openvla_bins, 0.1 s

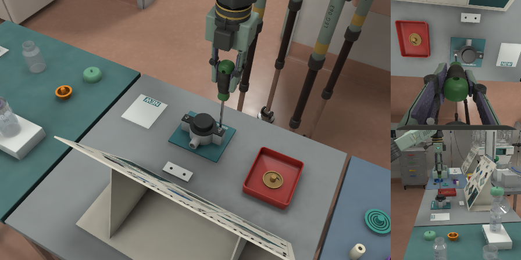R 63 -112 746, -2 65 76, -91 -34 26, 31. Camera 734, 2 -63 -77

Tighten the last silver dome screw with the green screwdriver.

128 128 128 128 128 128 45
